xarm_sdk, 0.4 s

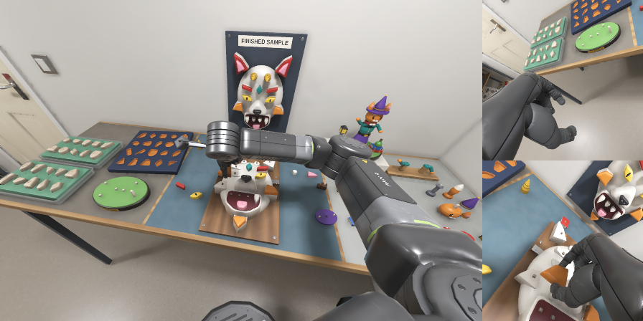R 482 -128 135, 0 0 -100, 90 -43 0, 16, tips 15 25 124, 15 68 125, 6 45 63, -10 43 56, -22 42 51. L 274 420 224, 0 0 -100, -100 0 0, 24, tips 15 -20 124, 15 -74 125, 6 -44 74, -10 -40 66, -21 -39 59. Base. Camera 90 -27 549, 69 -27 -68, -35 -94 2
right.set_servo_cartesian([482.1, -128.4, 135.3, 180.0, 0.2, 64.7])
right.set_gripper_position(145)
right.move_thumb(14.8, 24.9, 123.7)
right.move_index(14.7, 67.8, 125.0)
right.move_middle(6.4, 44.7, 62.8)
right.move_ring(-10.4, 43.1, 55.8)
right.move_little(-21.9, 41.8, 50.8)
left.set_servo_cartesian([273.7, 420.2, 223.6, 180.0, -0.1, -90.0])
left.set_gripper_position(217)
left.move_thumb(14.9, -19.5, 124.2)
left.move_index(15.2, -74.3, 125.1)
left.move_middle(6.3, -43.7, 74.3)
left.move_ring(-10.0, -40.0, 66.0)
left.move_little(-21.4, -39.1, 59.4)
base.move(0.0, 0.0, 0.0)

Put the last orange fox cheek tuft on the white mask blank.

right.set_servo_cartesian([494.2, -111.2, 116.1, 180.1, 0.0, 62.3])
right.set_gripper_position(8)
right.move_thumb(15.3, 32.6, 122.3)
right.move_index(15.9, 58.8, 123.1)
right.move_ring(-10.2, 42.6, 55.9)
right.move_little(-21.2, 41.0, 51.5)
left.set_servo_cartesian([273.6, 419.3, 224.4, 180.1, -0.1, -90.0])
left.move_thumb(14.6, -19.5, 124.2)
left.move_index(15.6, -74.1, 125.2)
left.move_middle(6.3, -43.7, 75.0)
left.move_ring(-10.0, -40.0, 65.3)
left.move_little(-20.7, -38.6, 59.5)
